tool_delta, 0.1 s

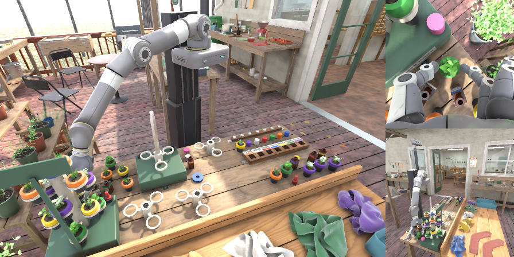R -509 687 551, -19 88 -43, -91 0 41, 51, tips 0 -38 176, 30 121 160, 0 35 178, -30 119 162. Base. Camera 1520, -1 55 83, 100 2 0

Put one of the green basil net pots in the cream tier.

R500500500500500500483t500502500i500504496m500496500r500506494 B500500500
